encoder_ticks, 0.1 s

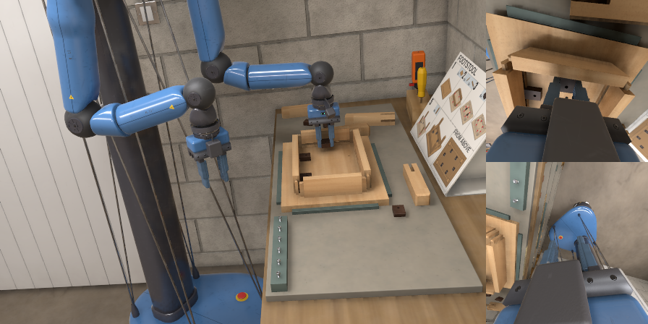R joints -20 -18 124 0 -106 50, 305 -134 167, 0 0 -100, -50 -87 0, 40. L joints 21 -6 95 0 -89 98, 375 331 67, 0 0 -100, 87 49 0, 27. Torso joints 831. Base. Camera 1050 -967 753, -55 71 -44, 82 56 -13
1821,1843,3457,2047,847,2615,40,2290,1981,3133,2046,1032,3167,27,831,0,0,2048

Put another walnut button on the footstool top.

1821,1843,3457,2047,846,2615,40,2289,1983,3120,2046,1042,3167,0,831,0,0,2048
